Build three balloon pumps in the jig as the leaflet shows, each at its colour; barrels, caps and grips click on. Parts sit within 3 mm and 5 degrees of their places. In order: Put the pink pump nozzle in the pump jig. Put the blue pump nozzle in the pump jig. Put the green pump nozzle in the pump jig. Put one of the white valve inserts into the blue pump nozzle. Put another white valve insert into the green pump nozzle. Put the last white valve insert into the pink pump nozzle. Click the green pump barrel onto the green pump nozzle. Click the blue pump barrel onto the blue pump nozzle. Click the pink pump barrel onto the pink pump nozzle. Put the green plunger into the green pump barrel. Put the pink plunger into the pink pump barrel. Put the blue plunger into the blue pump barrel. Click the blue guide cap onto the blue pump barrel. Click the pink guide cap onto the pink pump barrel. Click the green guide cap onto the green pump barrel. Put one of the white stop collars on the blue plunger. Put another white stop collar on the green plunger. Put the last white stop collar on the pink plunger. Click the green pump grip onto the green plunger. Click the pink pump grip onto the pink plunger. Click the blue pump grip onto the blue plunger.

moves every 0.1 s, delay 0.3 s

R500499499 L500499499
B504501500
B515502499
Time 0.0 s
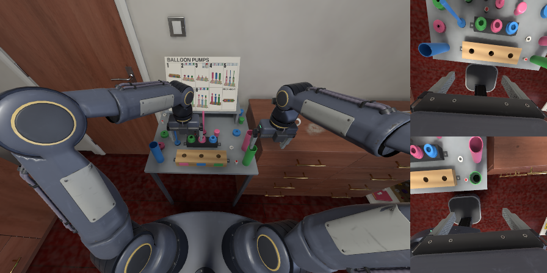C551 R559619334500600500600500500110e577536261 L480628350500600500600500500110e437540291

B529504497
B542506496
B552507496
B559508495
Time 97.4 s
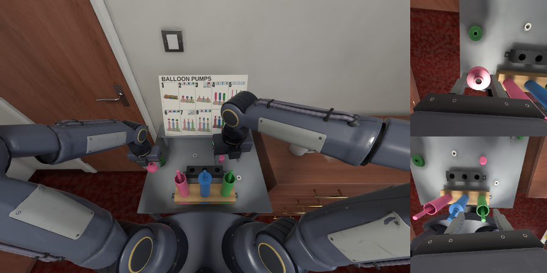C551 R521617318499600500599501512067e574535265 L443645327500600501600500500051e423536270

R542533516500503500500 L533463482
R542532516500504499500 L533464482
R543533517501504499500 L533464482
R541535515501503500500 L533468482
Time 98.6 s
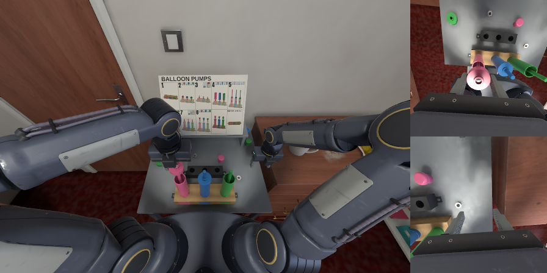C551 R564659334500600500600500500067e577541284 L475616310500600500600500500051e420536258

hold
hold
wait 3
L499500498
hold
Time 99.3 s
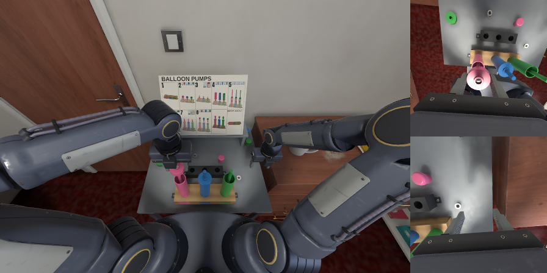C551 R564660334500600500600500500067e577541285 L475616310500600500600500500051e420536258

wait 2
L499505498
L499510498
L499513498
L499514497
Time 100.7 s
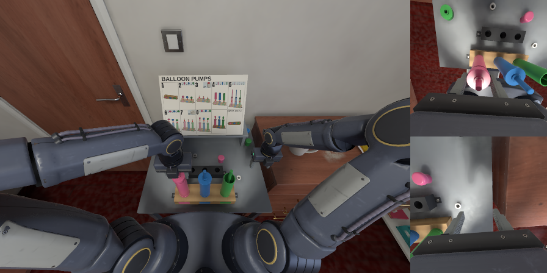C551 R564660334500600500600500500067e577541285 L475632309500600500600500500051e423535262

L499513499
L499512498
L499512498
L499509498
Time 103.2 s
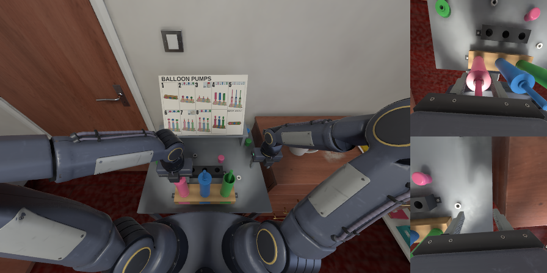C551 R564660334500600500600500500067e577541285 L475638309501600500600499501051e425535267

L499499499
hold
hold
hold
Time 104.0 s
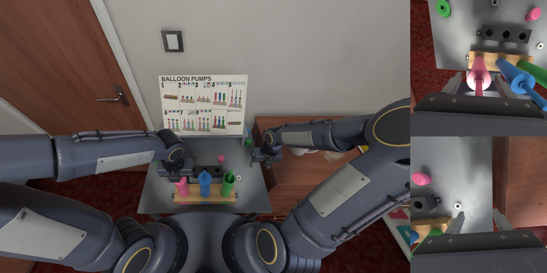C551 R564660334500600500600500500067e577541285 L475638309500600500600500501076e426535267

L490470510
L480490522
L473512532500500500500
L470525535
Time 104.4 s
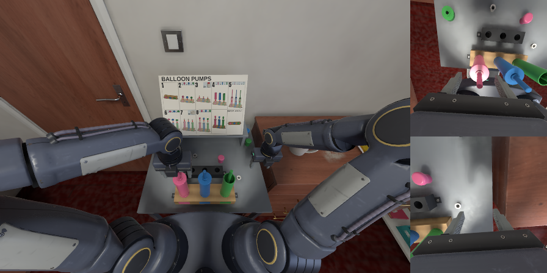C551 R564660334500600500600500500067e577541285 L473626311500600500600500500076e422535260

L469531535
R500499499 L468533535
L469532535
L469532535
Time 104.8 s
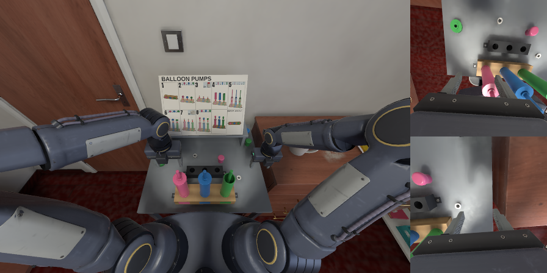C551 R564660334500600500600500500067e577541285 L463632323500600500600500500076e423535265

L470532535
L469534536
L471537534
L474541529
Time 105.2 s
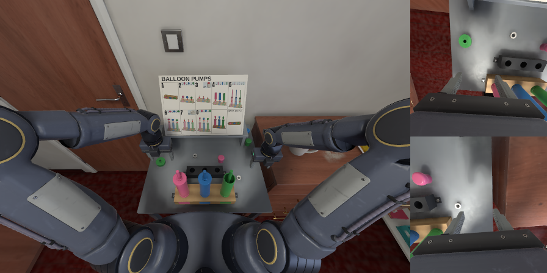C551 R564660334500600500600500500067e577541284 L450646338500600500600500500076e426538279

L480545523
L487548515
L494540508
L498527503
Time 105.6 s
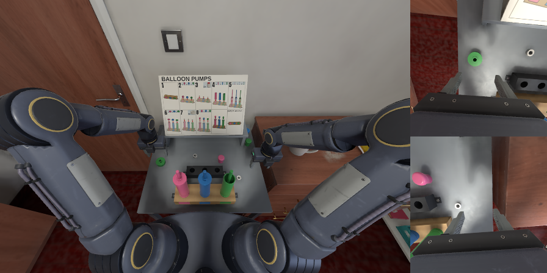C551 R564660334500600500600500500067e577541284 L439662351500600499600500500076e426545296

L499513500
hold
hold
hold
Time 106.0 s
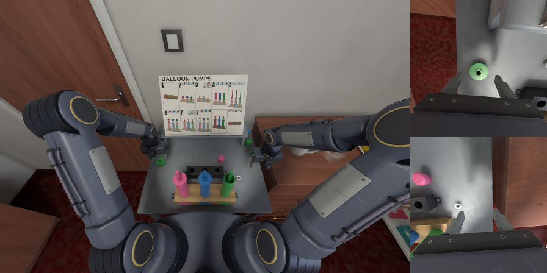C551 R564660333500600500600500500067e577541284 L436677355500600500600500500076e426555309

hold
L501504499500501500500
L501509499
L500516499
L500520499
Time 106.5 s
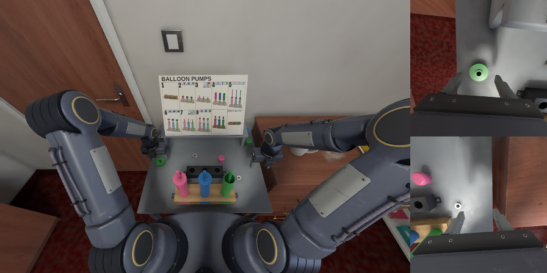C551 R564660334500600500600500500067e577541284 L436678355500600500600500500076e426555310

L500518499
L500511499
L500505499
hold
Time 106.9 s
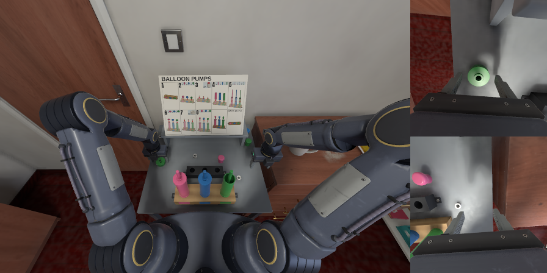C551 R564660333500600500600500500067e577541284 L436685354500600500600500499076e427558314

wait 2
L500499500500500500460
L500499500500500500460
L500499499500500500460
hold
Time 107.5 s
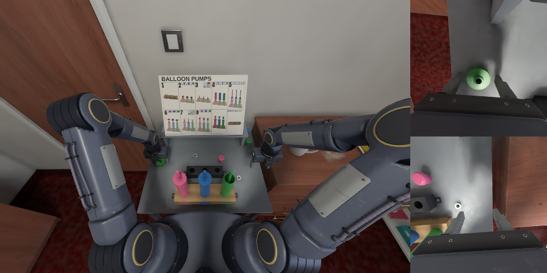C551 R564660333500600500600500500067e577541284 L436687354500600500600500499076e427560316

L500499499500500500460
L500500499500500500490
L500496499500500500490
L500489499500500500490
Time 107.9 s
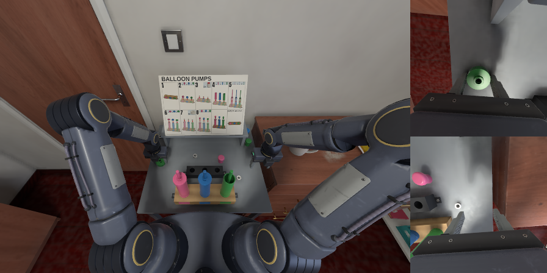C551 R564660333500600500600500500067e577541284 L436687354500600500600500499052e427560316

L502477499
L506464497
L512454493
L518452489500500500500
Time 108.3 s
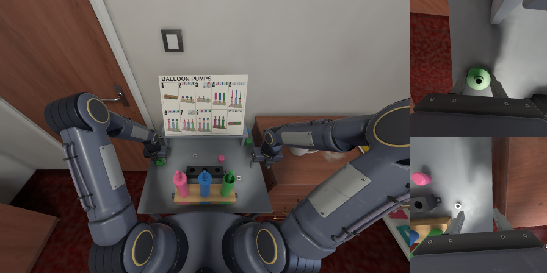C551 R564660333500600500600500500067e577541284 L436685354500600500600500500051e427559314

L525454486
L532459482
L538465479
L542469478
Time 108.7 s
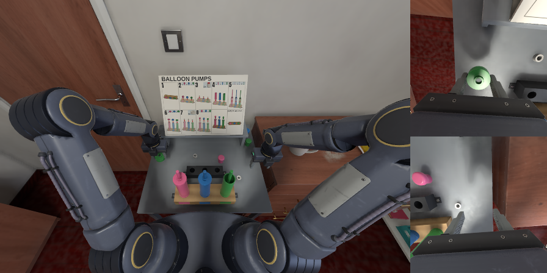C551 R564660333500600500600500500067e577541284 L441667352500600500600500500051e428549303

L543472477
L543473477
L543473476
L544472476
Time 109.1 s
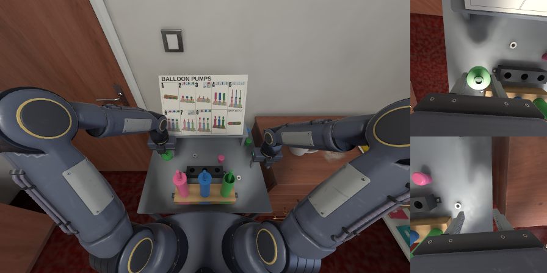C551 R564660334500600500600500500067e577541284 L458650343500600500600500499051e433539289

L543472477
L544471477
L543473477
L543472476
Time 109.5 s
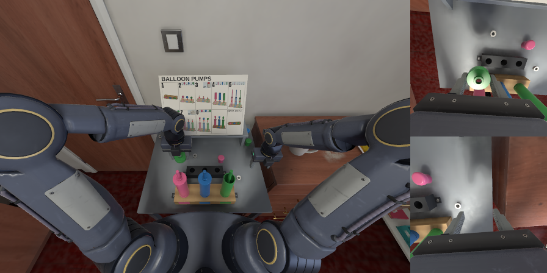C551 R564660334500600500600500500067e577541284 L474640334500600500600500499051e435537283

L542473477
L544472476
L543473477
L542472477
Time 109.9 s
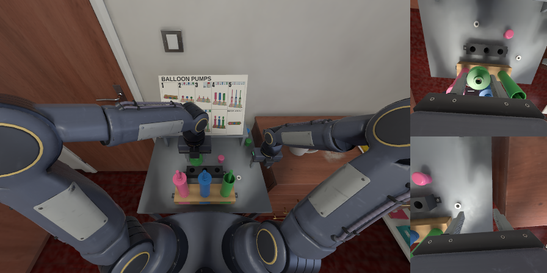C551 R564660334500600500600500500067e577541284 L493629325500600500600500500051e439535279

L540477478
L536484480
L525496485
L512506492
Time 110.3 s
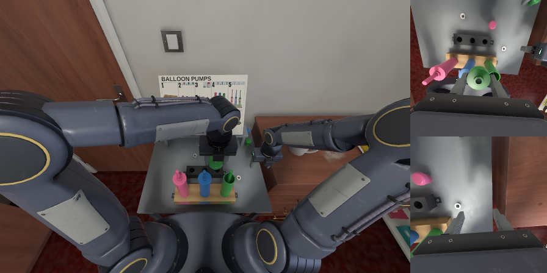C551 R564660334500600500600500500067e577541284 L513616314500600500600500500051e448534279

L503510497
hold
L499501499
hold
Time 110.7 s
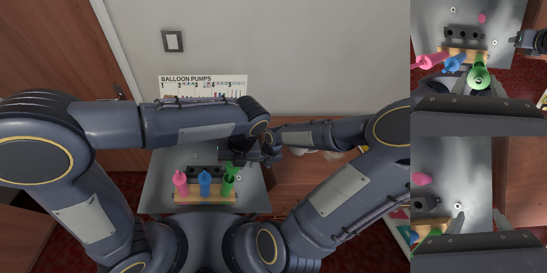C551 R564660334500600500600500500067e577541285 L522614309500600500600500499051e453535279

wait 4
L499505499
L499510498
L499514498
L498514498
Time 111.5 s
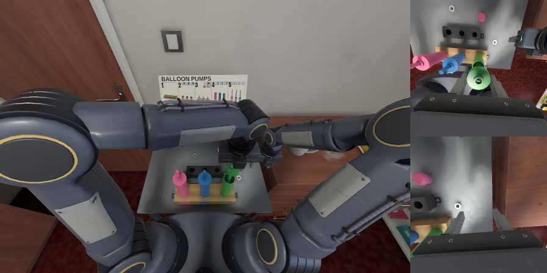C551 R564660334500600500600500500067e577541284 L522616309500600500600500499051e453535280

L499514498
L499515498
L499521499
L499526499
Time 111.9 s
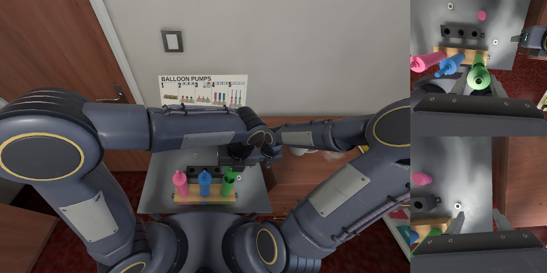C551 R564660334500600500600500500067e577541284 L522621309500600500600500499051e454535281

L500525499
L500520499
L499516499
L499515498
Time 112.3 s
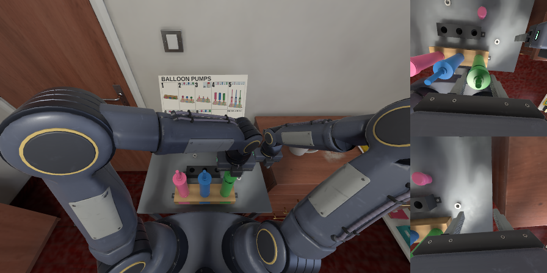C551 R564660334500600500600500500067e577541284 L522632309500600500600500499051e458536283

L499512499
L499512499
L499512499500500500500
L499509499500500500490
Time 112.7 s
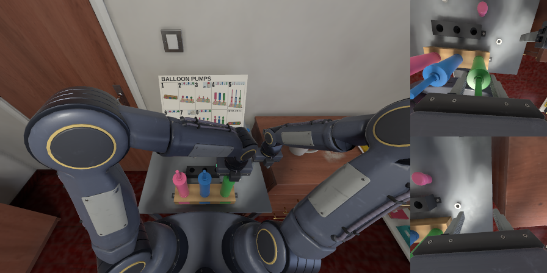C551 R564660334500600500600500500067e577541284 L522638309500600500600500500051e460537285

L498506499500500500490
L498502499499500500490
L498496499
L499490498
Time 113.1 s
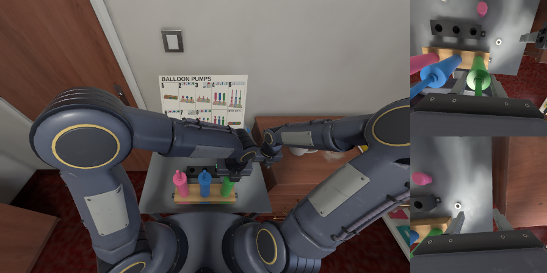C551 R564660334500600500600500500067e577542285 L523639309500600501600500500051e461537285

L500486498
L499488498
L499493499
hold
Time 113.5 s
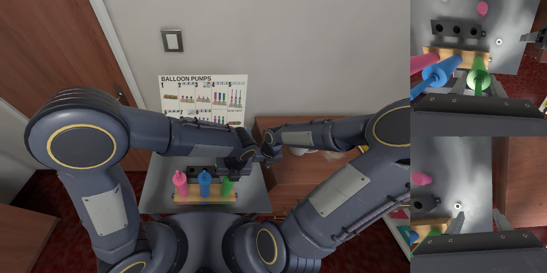C551 R564660334500600500600500500067e577541284 L522636309500600500600500500051e459537284

hold
hold
L499504499
L499508499
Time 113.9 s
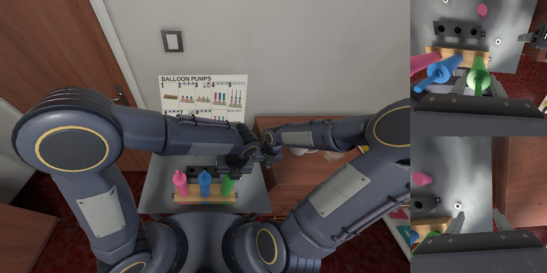C551 R564660334500600500600500500067e577541284 L522634309500600500600500500051e459537284

L499510499
L499509499
hold
L499501499
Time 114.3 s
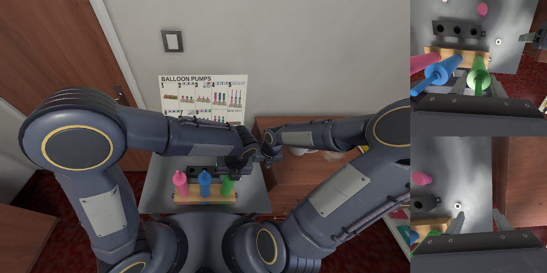C551 R564660334500600500600500500067e577541284 L522636309500600500600500500051e459537284

hold
hold
L499500499500500500516
hold
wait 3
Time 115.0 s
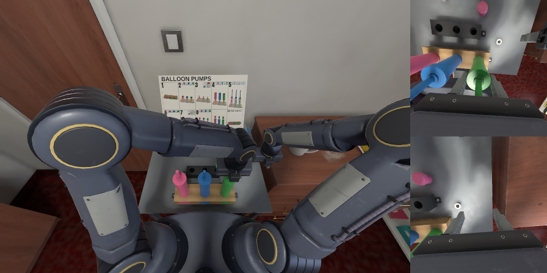C551 R564660334500600500600500500067e577541284 L522638309500600500600500500051e460537285

hold
L499495499
L499488499
L497478503501500500500
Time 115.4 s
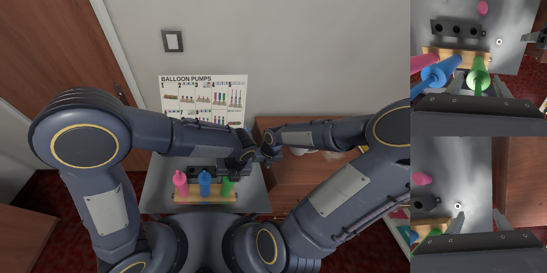C551 R564660334500600500600500500067e577541284 L522638309500600500600500500067e460537285

L492467510
L484474521502500500500
L476495533503500500500
L471517540504500500500
